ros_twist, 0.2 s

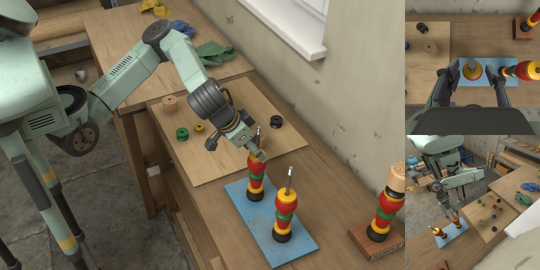R 639 -276 213, 52 -4 -85, -8 -100 0, 55. Base. Camera 217 -881 953, 30 67 -68, 89 -46 -6

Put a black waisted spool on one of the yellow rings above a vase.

twist: {linear: {x: -0.098, y: 0.016, z: 0.085}, angular: {x: 0.00, y: 0.00, z: 0.00}}
gripper: {position: 0.055}
cmd_vel: {linear: {x: 0.000, y: 0.000}, angular: {z: 0.00}}
